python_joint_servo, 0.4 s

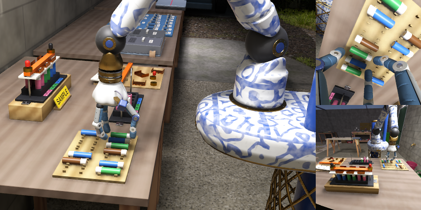R joints -32 34 -16 114 15 34 6, 458 131 59, 0 -1 -100, 100 0 0, 53, tips 0 -61 146, 18 10 147, -18 11 146. Torso joints 590. Base. Camera 269 1100 557, 6 -92 -39, -99 -9 5
arm.servo_j([-0.555, 0.593, -0.279, 1.997, 0.259, 0.585, 0.102])
arm.gripper.move(0.053)
arm.move_thumb(0.000, -0.061, 0.146)
arm.move_index(0.018, 0.010, 0.147)
arm.move_middle(-0.018, 0.011, 0.146)
torso.move(0.590)
base.move(0.000, 0.000, 0.000)

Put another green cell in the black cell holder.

arm.servo_j([-0.540, 0.618, -0.261, 2.014, 0.273, 0.540, 0.085])
arm.move_thumb(0.000, -0.062, 0.146)
arm.move_middle(-0.019, 0.011, 0.146)
